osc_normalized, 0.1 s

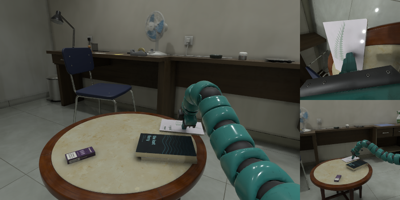R 894 -220 483, 50 -12 -86, -83 21 -51, 0. Camera 220 160 852, 91 -28 -30, -28 -96 3

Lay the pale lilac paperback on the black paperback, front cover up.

[0.000, 0.000, 0.000, 0.000, 0.000, 0.000, 1.00]
